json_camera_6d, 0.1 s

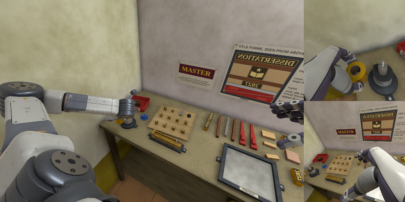R 282 49 294, -62 31 72, 50 -56 66, 96, tips 15 -12 123, 21 106 124, 4 106 125, -13 107 122, -28 104 102. L -186 92 748, 5 52 85, 93 29 -23, 46, tips 15 -15 124, 24 -76 125, 6 -75 125, -10 -40 58, -21 -41 52. Camera 627, 0 -81 -59
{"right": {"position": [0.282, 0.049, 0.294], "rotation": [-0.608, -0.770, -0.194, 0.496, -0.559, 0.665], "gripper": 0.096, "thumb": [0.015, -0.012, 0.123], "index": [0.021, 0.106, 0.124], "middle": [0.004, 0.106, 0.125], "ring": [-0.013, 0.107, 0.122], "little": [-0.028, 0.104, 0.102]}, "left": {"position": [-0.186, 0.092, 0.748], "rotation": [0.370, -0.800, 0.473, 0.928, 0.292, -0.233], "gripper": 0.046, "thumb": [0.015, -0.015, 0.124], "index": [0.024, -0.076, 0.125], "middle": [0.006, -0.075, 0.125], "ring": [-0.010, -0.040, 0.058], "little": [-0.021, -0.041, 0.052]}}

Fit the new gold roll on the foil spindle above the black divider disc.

{"right": {"position": [0.282, 0.049, 0.294], "rotation": [-0.608, -0.770, -0.193, 0.496, -0.559, 0.665], "gripper": 0.096, "thumb": [0.015, -0.012, 0.123], "index": [0.021, 0.106, 0.124], "middle": [0.004, 0.106, 0.125], "ring": [-0.013, 0.107, 0.122], "little": [-0.028, 0.104, 0.102]}, "left": {"position": [-0.189, 0.038, 0.741], "rotation": [0.371, -0.799, 0.473, 0.928, 0.292, -0.233], "gripper": 0.031, "thumb": [0.017, -0.029, 0.122], "index": [0.024, -0.069, 0.125], "middle": [0.006, -0.069, 0.124], "ring": [-0.011, -0.041, 0.057], "little": [-0.021, -0.041, 0.052]}}
